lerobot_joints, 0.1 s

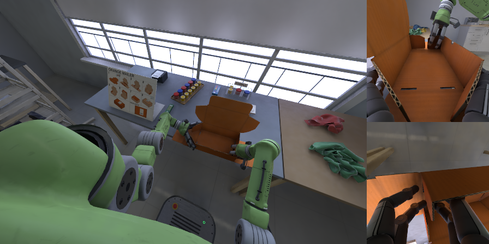R joints -3 -21 51 83 53 -117 -49, 505 -119 811, 29 25 -92, -10 97 23, 18, tips 18 -25 146, 18 8 147, -18 8 147, -18 -10 147. L joints 19 14 46 5 115 -126 16, 529 104 811, 1 -97 -22, -100 -1 0, 126, tips 18 94 133, 18 -93 134, -18 -94 134, -18 94 134. Torso joints 654. Base. Camera 102 32 1494, 56 25 -79, 41 -91 0
{"right_j1.pos": -2.6, "right_j2.pos": -20.9, "right_j3.pos": 51.0, "right_j4.pos": 83.2, "right_j5.pos": 52.7, "right_j6.pos": -116.5, "right_j7.pos": -48.7, "right_grip.pos": 14, "right_thumb_x.pos": 18.4, "right_thumb_y.pos": -25.1, "right_thumb_z.pos": 146.4, "right_index_x.pos": 18.4, "right_index_y.pos": 8.4, "right_index_z.pos": 146.9, "right_middle_x.pos": -18.4, "right_middle_y.pos": 8.5, "right_middle_z.pos": 146.9, "right_ring_x.pos": -18.4, "right_ring_y.pos": -10.2, "right_ring_z.pos": 147.0, "left_j1.pos": 18.7, "left_j2.pos": 14.3, "left_j3.pos": 46.3, "left_j4.pos": 5.4, "left_j5.pos": 114.7, "left_j6.pos": -125.5, "left_j7.pos": 16.0, "left_grip.pos": 100, "left_thumb_x.pos": 18.5, "left_thumb_y.pos": 93.8, "left_thumb_z.pos": 133.2, "left_index_x.pos": 18.4, "left_index_y.pos": -93.3, "left_index_z.pos": 133.9, "left_middle_x.pos": -18.4, "left_middle_y.pos": -93.9, "left_middle_z.pos": 133.6, "left_ring_x.pos": -18.4, "left_ring_y.pos": 94.2, "left_ring_z.pos": 133.9, "t1.pos": 654.1, "forward.pos": 0.0, "left.pos": 0.0, "turn_left.pos": 0.0}

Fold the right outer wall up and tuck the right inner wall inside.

{"right_j1.pos": -2.5, "right_j2.pos": -20.9, "right_j3.pos": 51.3, "right_j4.pos": 83.2, "right_j5.pos": 52.9, "right_j6.pos": -116.8, "right_j7.pos": -48.5, "right_grip.pos": 9, "right_thumb_x.pos": 18.4, "right_thumb_y.pos": -23.3, "right_thumb_z.pos": 145.9, "right_index_x.pos": 18.4, "right_index_y.pos": 2.9, "right_index_z.pos": 145.4, "right_middle_x.pos": -18.4, "right_middle_y.pos": 3.1, "right_middle_z.pos": 145.4, "right_ring_x.pos": -18.4, "right_ring_y.pos": -4.3, "right_ring_z.pos": 145.5, "left_j1.pos": 18.7, "left_j2.pos": 14.3, "left_j3.pos": 46.3, "left_j4.pos": 5.4, "left_j5.pos": 114.7, "left_j6.pos": -125.5, "left_j7.pos": 16.1, "left_grip.pos": 100, "left_thumb_x.pos": 18.5, "left_thumb_y.pos": 93.0, "left_thumb_z.pos": 134.1, "left_index_x.pos": 18.4, "left_index_y.pos": -93.6, "left_index_z.pos": 133.6, "left_middle_x.pos": -18.4, "left_middle_y.pos": -93.9, "left_middle_z.pos": 133.6, "left_ring_x.pos": -18.4, "left_ring_y.pos": 93.6, "left_ring_z.pos": 133.7, "t1.pos": 654.1, "forward.pos": 0.0, "left.pos": 0.0, "turn_left.pos": 0.0}
